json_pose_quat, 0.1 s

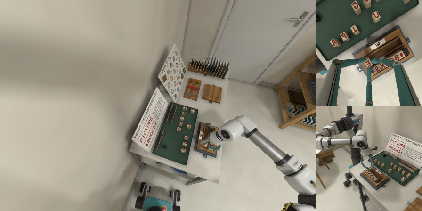R 511 -239 68, 8 9 -99, 36 -93 -5, 24, tips 0 -21 199, 12 7 198, -18 10 199. Camera 187 5 935, 53 11 -84, 20 -98 -1
{"arm": {"position": [0.511, -0.239, 0.068], "rotation": [0.037, -0.981, -0.183, -0.050], "gripper": 0.024, "thumb": [0.000, -0.021, 0.199], "index": [0.012, 0.007, 0.198], "middle": [-0.018, 0.010, 0.199]}}

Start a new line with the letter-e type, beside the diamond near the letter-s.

{"arm": {"position": [0.508, -0.239, 0.065], "rotation": [0.030, -0.981, -0.188, -0.049], "gripper": 0.009, "thumb": [0.000, -0.019, 0.198], "index": [0.013, 0.008, 0.198], "middle": [-0.015, 0.006, 0.198]}}
